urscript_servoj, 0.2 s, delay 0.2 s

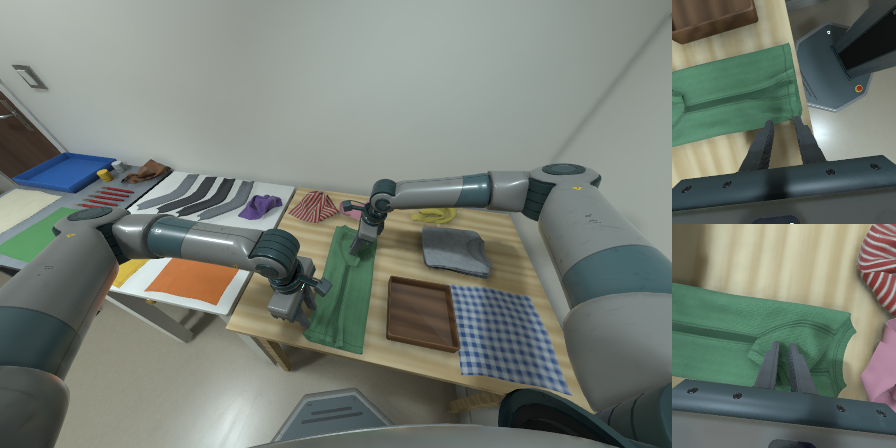R joints 80 37 -103 103 79 -59 -4, 596 -124 33, 8 25 -96, 95 -31 0, 17. L joints 73 26 -94 135 -109 84 -5, 367 36 82, -4 -13 -99, -92 40 -1, 35. Torso joints 737. Base. Camera 136 -10 662, 68 -8 -73, -11 -99 0
servoj([1.4034, 0.6539, -1.7949, 1.8030, 1.3752, -1.0220, -0.0692]) # right
rq_move(222) # right
servoj([1.2825, 0.4574, -1.6440, 2.3495, -1.9002, 1.4723, -0.0843]) # left
rq_move(185) # left
set_torso([0.737])
set_base([0.000, 0.000, 0.0000])

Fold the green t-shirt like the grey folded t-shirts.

servoj([1.4195, 0.7309, -1.8165, 1.8212, 1.4030, -1.0031, -0.1359]) # right
servoj([1.2846, 0.4572, -1.6424, 2.3505, -1.8973, 1.4734, -0.0835]) # left
set_torso([0.736])
